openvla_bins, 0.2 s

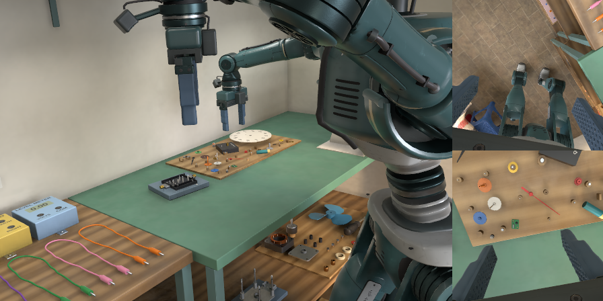R 27 -89 1583, 6 94 32, 65 -29 71, 76. L -54 -66 711, 5 95 32, -3 -32 95, 110. Base. Camera 571, -5 -95 -32

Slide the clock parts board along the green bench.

126 144 144 128 128 128 176 128 128 128 128 128 128 255 128 128 128
